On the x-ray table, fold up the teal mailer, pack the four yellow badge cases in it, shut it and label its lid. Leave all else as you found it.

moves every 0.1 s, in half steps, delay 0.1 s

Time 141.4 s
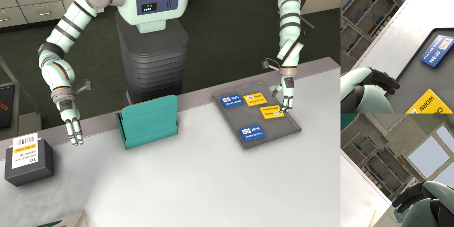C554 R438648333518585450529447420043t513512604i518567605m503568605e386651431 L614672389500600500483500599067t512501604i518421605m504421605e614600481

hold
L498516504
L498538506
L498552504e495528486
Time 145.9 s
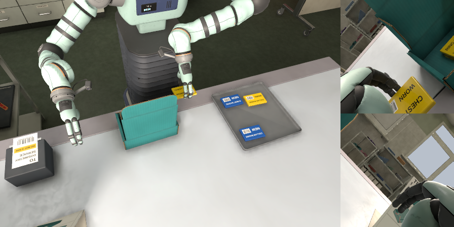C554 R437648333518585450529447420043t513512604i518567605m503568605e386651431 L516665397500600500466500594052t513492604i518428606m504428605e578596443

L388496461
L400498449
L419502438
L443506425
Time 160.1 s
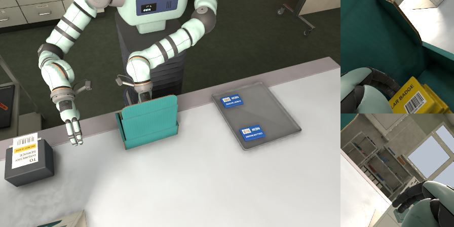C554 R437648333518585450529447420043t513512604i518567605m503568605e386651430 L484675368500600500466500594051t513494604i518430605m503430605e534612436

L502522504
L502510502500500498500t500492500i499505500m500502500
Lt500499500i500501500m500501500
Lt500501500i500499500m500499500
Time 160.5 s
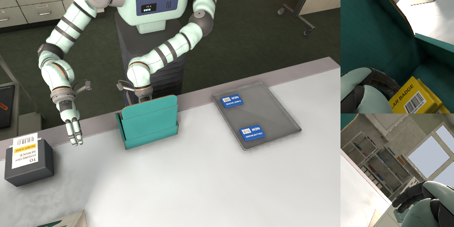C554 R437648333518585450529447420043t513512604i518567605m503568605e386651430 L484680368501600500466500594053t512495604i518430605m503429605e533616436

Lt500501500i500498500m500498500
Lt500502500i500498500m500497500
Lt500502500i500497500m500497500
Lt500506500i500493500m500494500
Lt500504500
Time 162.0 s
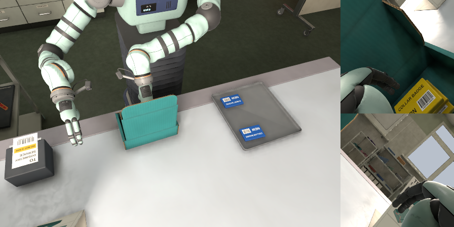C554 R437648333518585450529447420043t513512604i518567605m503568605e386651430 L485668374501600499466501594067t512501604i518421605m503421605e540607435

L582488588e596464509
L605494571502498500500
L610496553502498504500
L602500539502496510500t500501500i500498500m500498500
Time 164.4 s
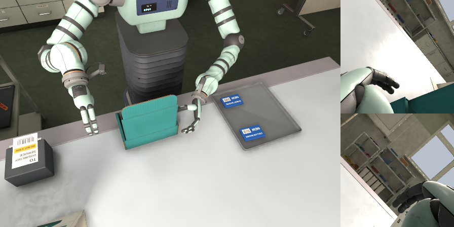C554 R454628331516588454530452418043t513512604i518567605m503568605e396640414 L514674367412499453458460581070t512502604i518419605m503419605e579661470

R520472503 L482496497
hold
hold
hold
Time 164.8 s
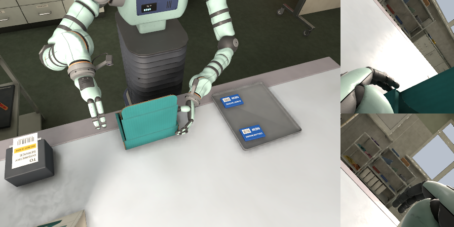C554 R459621331516588456530453417043t513512604i518567605m503568605e401636410 L509674365412499453457461581070t512502604i518419605m503419605e574663469

hold
R502496502
R504496502
hold
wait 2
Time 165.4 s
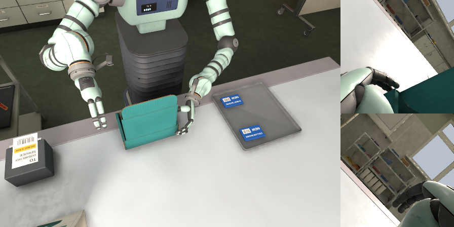C554 R460621330516588456530453417043t513512604i518567605m503568605e401636410 L509674365412499453457461581070t512502604i518419605m503419605e574663469

R522496511 L496500510494500500500
R547496520 L491502518488500495500
R575496532 L493504516482500491500
R596496539 L498504510478500489500
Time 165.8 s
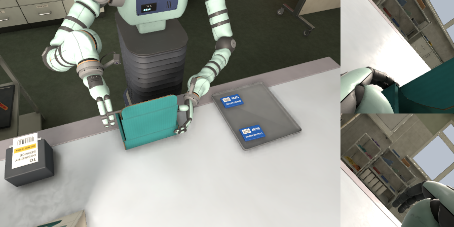C554 R466622333516588456530453417043t513512604i518567605m503568605e403637408 L508674367412498453456467584070t512502604i518419605m503419605e572666471

R604496541 L500502506484500493500
R604496541 L502500504494500498500
R604496543
R600498541
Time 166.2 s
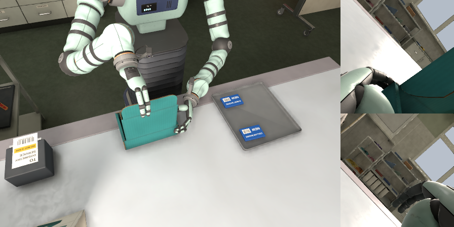C554 R489622341516588456530453417043t513512604i518567605m503568605e418638404 L508675368412498453455477586070t515502604i518419605m503419605e569669474

R584510534 Lt496500500
R565522527
R545524520 Lt495501500
R527518515
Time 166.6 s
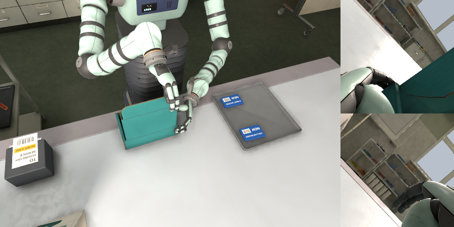C554 R507626348516588456530453417043t513512604i518567605m503568605e435641403 L508675368412498453455477586071t515502605i518419605m503419605e569669474

R507510520 Lt495500500
R493504530 Lt495500500
R484500543t500499500 Lt494499499
R479500553
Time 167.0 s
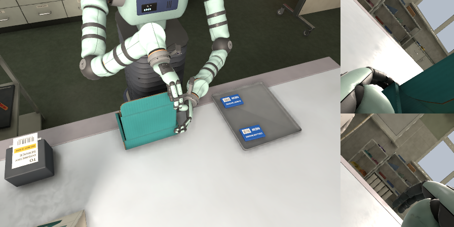C554 R507628353516588456530453417043t513512604i518567605m503568605e435643405 L508675368412498453455477586072t514503605i518419605m503419605e569669474

R477504559502500502500 Lt497497500i500502500m500502500
R477508559 Lt497500500i499500500m500501500
R481514557
R481518555504500502500t499498501e491528520 Li500499500
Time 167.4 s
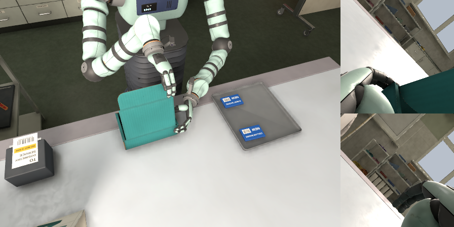C554 R503630365516589456531454417043t513512604i518567605m503568605e434650409 L508675368412498453455476586070t514502605i518420605m503420605e569669474

R482526551508500502500 Lt496500500
R484534545512500505500
R488542533516500507500
R493550522520500509500
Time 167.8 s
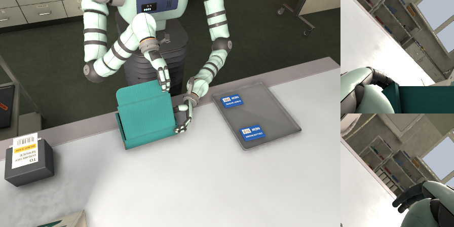C554 R499637376514592462532460414042t513513605i518567605m503568605e433657414 L508675368412498453455477586071t513503605i518419605m503420605e569669474

R498556508524500509500t500495499 Lt497498500
R502558494528500509500t500491500 Lm500500501
R507546486527500511500t500489500
R507532484525500511500t500489500e518494493
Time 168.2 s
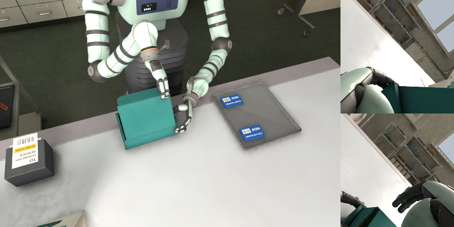C554 R498648377507598480534479408040t513515604i518567605m503568605e435662418 L508675368412498453455477586071t512503605i518419605m503419605e569669474

R505520486522500509500t500493500
R504512490520500507500 Lt497498499
R502508492516500505500 Lm500500499
R502504494512500505500t501502501
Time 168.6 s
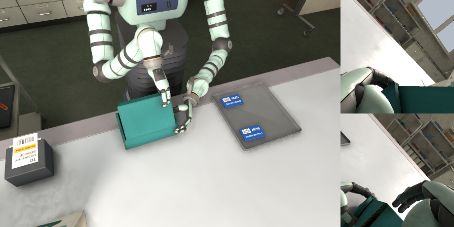C554 R499652375501600497535497406050t512505604i518567605m503568605e440660417 L508675368412498453455477586070t513502604i518419605m503419606e569669474

Rt501503501
R500500500t501505501
Rt501507500 Lt497500500
Rt501507500
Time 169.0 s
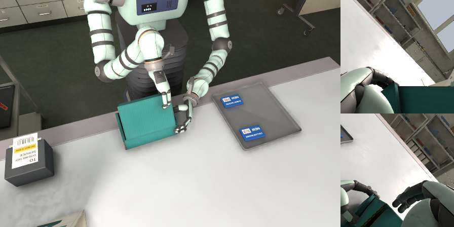C554 R499653375499600501535501406050t512505605i518567605m503568605e442659417 L508675368412498453455477586069t513501604i518419605m503419605e569669474

Rt501507500
Rt501507500 Lt496501500
Rt501507500
Rt501507500
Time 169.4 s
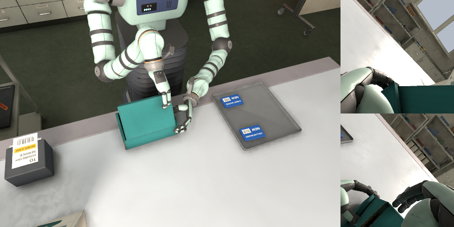C554 R499653375499600501535501406046t512509604i518567605m503568605e442659417 L508675368412498453455477586070t513502604i518419605m503419605e569669474

Rt501507500 Lt496500500
hold
hold
hold
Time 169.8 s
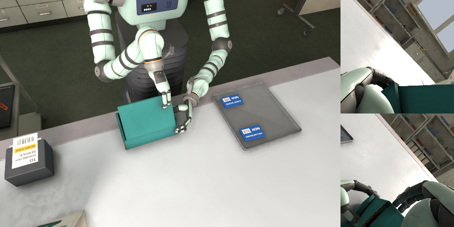C554 R499653375499600501535501406044t512511605i518567605m503568605e442660417 L508675368412498453455477586071t513502605i518419605m503419605e569669474

Lt495500500
L500500502502500500500
L502498500506502502500
L504496500510508504500
L506494500512512507500t497498500
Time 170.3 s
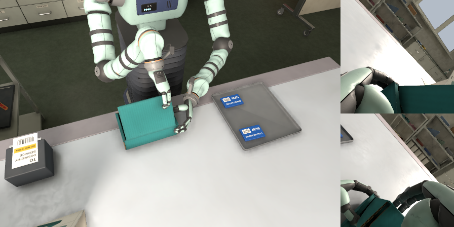C554 R499653375499600501535501406043t512512605i518567605m503568605e442660417 L508675368411498454455474586072t512503605i518419605m503419605e570668473

L508494500512520507500m500501501
L510494500508526504500
Rt501503500 L512496499504530500500t502499500
L512496499504532500500t503500500
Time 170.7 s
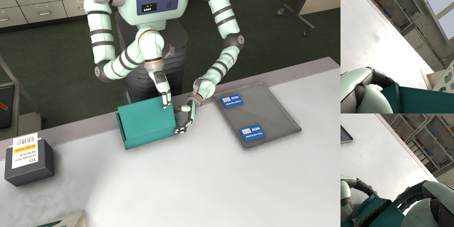C554 R499653375499600501535501406042t513513605i518567605m503568605e442660417 L509674368406498466469466589071t508502604i518419605m504418605e580656465

Rt501502500 L512496499504528500500t504500500m499503500
Rt501501500 L510494500504520500500t505500500e502450468
R498504504494502498500 L506494502502512500500t505500500m500503500
R495512512486502495500 Lt502501500m500503500
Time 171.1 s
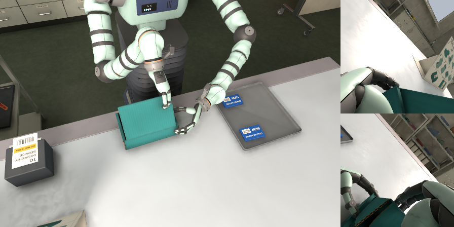C554 R499653375499600501535501406042t513513605i518567605m503568605e442660417 L512674368401497485487464592070t511501604i518419605m503418606e585640456

R493522520474500491500t501501500 L498498502500502498500
R493532524467500486500
R491538524463500486500
R491540522465500486500 Lm500503500
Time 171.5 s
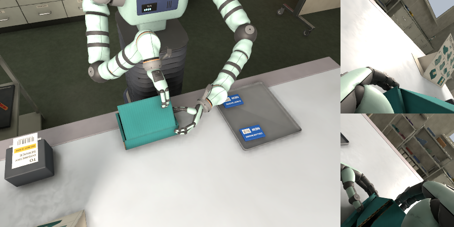C554 R498659378507598480533479408044t513511604i518568605m503568605e427666423 L512674368401498488489464593071t513502604i518419605m503419605e584639455

R493538518469500489500
R497532514474500491500
R497522514484498493500 Lm500504499
R495512518496498498500
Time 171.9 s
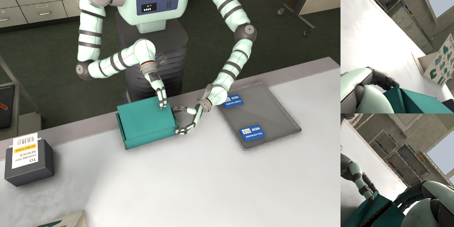C554 R497665381513591461531459414046t513510605i518568605m503568605e418668428 L512674368401498488489464593071t513502604i518419605m504419605e584639455

R493506518514500505500e508504504
R495504514535500514500t500505500i500497500e540508498 L500496504
R498508510547500518500t500507500i500494500m500496500e564512499 Lm500498501
R498514510547500518500e570512501 Lm500497501
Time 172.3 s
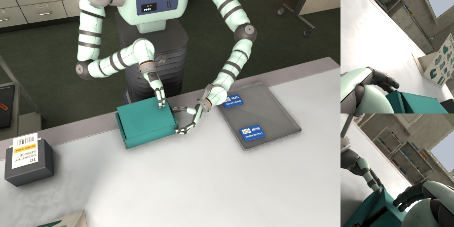C554 R496668385509597476533474409044t513513605i518568605m503570605e423670429 L512674368401498488489463592069t513502604i518419605m504422604e584639455

R498514508541498516500t500506499i500495500m500495500
R500512506529498511500
R500508506518500507500t499494500i500503500m500501500
Ri500504500m500502500
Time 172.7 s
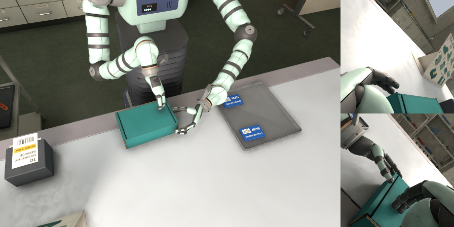C554 R495671387499600501535502406034t514518604i518564605m503566605e432671430 L512674368401498488489463592070t513502604i518419605m504420605e584639455

Ri500504500
hold
hold
R500502500i500503500
hold
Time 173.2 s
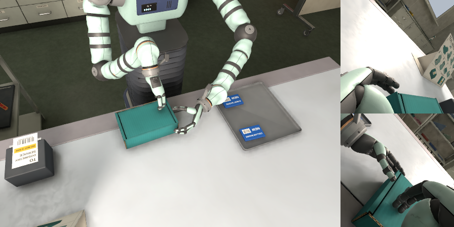C554 R495671388498600504535505406043t512511604i517567605m503567605e434672430 L512674368401498488489463592070t513502604i518419605m504420605e584639455

L498498500
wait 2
Ri501504501 L498496502
Rm500501501
R498500500
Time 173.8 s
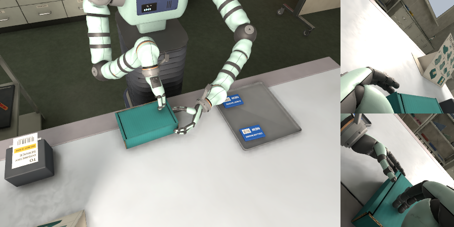C554 R495671388498600504535505406044t512511604i518567605m503567605e434672430 L511674368401498488489463592070t513502604i518419605m504420605e584639455

R498488496
R491474488498500500500t500503500i500499500m500497500
R463468472486498493500t500505500i500490500m500494500
R430470459475494487500t500505500i499489499 L502494504
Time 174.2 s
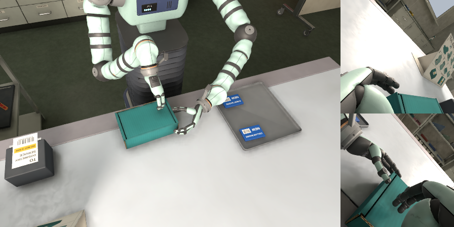C554 R493668385499600503535503406043t512512605i518568606m504567606e435671429 L512674368401498488489463592070t513502604i518419605m504420605e584639455

R408476448465490482500t500505500i500494500m500494500 L508486500
R397480439459490480500t500504500i500496500m500494500 L516474499
R395482437457488480500t500504500i500498500 L528454503
R397484437457488480500t500501500m500499500 L532440510498502496500t500497500i500503500m500502500
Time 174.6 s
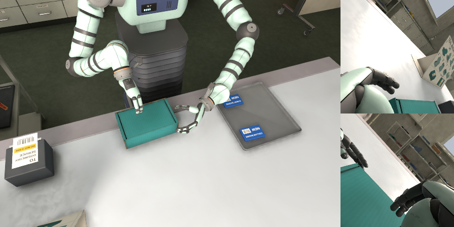C554 R473663372513596476540473412029t513517605i518559606m504559606e407667432 L514670368401498488489463592070t513502604i518419605m504420605e586637455

R395486441457490480500t500505499i500496499m500498499 L525448511493508484500t500491500i500509500m500508500
R392490449457494482500t500502500i500499500m500500499 L514462509489516469500t500488500i500512500m500512500
R385496467463498484500t500503499i500498499m500498499 L502474504486522459500t500488500i500512500m500512500
R381502486469502485500t500500501i500502500m500501500 L496480504482524453500t500499500i500501500m500501500
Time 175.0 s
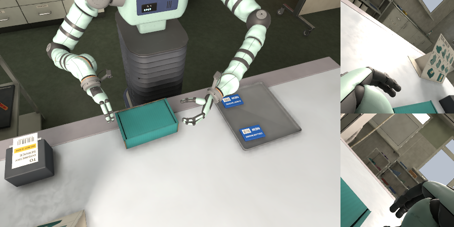C554 R450660359528582449540442429023t513521604i518556605m504557605e385662448 L519661369401514495491471595052t513493605i518429605m504429606e592623454

R378506502473508487500 L496484504480524449500t500495500i500503500m500501500
R377510514475510489500 L496484504480524449500t499499500i500502500m500503500
R377512520476510489500 L494484504482524451500t500496500i500505500m500505500
R375512520476512489500t500500499 L494486506482524449500t500496500i500504500m500505500
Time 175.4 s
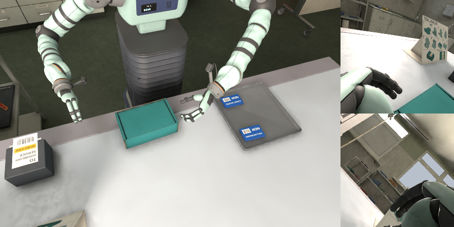C554 R424661359532566433531425441025t513521605i518558605m504558605e371654466 L518659370414550508501487599044t513489605i518433605m504433606e588605448

R375512520478512489500 L494486506482524449500t500495499m500501499
R377512518478512489500 L492486506482524449500t500499500m500502500
R385514513477510487500 L492486506480524449500t500498500i500502500m500502500
R398520503475508487500 L492488506480524451500t500500501i500500499m500501500
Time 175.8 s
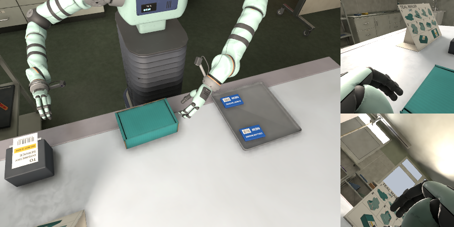C554 R397663362532551420520414453025t513521604i518558605m504558605e363642476 L517658371441580512517497599037t513485604i518436605m504436605e578587444

R423528480471508487500 L490490506482524451500i500499500
R452534460467506486500 L490490506482524449500i500499500
R474532459473502489500 L492488508482524449500
R488522467480500491500 L492490508484524451500t500500499
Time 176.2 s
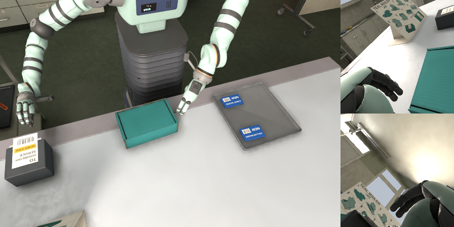C554 R381669356532528410510404474025t513521604i518558605m504558605e367648469 L516657371477597506535502594036t513485605i518436605m504436605e562573443

R497510484488502495500 L494490508486518461500
L496492508489512471500
L498494506495508486500
R502496502502500500500 L500496504498502496500
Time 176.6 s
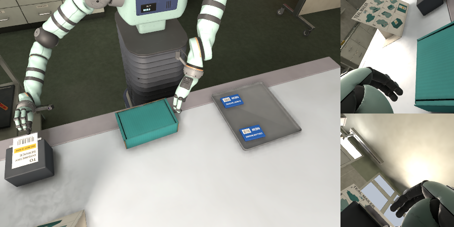C554 R380671353533520408507402481025t513521604i518558605m504558605e372653461 L515656372504600498546500589036t513485604i518436605m504436605e546564445

hold
hold
R507496484
R514496467
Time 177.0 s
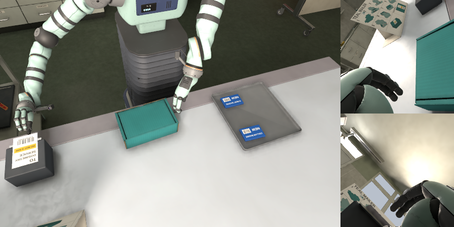C554 R380671352533521408507402480025t513521604i518558605m504558605e372653461 L515656372505600498547500588036t513485604i518436605m504436605e545564445

R516494467
R513494477 L502498502
R507494488
hold
